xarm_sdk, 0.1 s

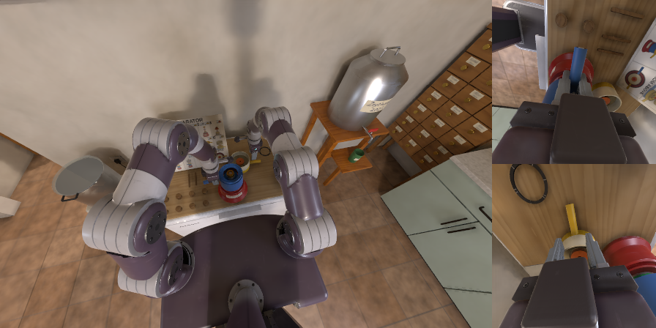R 552 -176 114, -1 1 -100, -100 1 1, 44. L 399 52 171, 0 0 -100, 100 0 0, 18. Base. Camera 12 -15 894, 52 -12 -84, -22 -98 0
right.set_servo_cartesian([552.1, -175.6, 114.3, 179.7, 0.5, -90.5])
right.set_gripper_position(396)
left.set_servo_cartesian([398.7, 51.6, 171.4, 180.0, -0.1, 89.9])
left.set_gripper_position(163)
base.move(0.0, 0.0, 0.0)

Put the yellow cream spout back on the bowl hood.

right.set_servo_cartesian([551.9, -176.1, 113.8, 179.7, 0.5, -90.5])
left.set_servo_cartesian([398.9, 51.4, 154.5, 179.6, 0.3, 89.8])
left.set_gripper_position(0)
base.move(0.0, -0.1, 0.0)
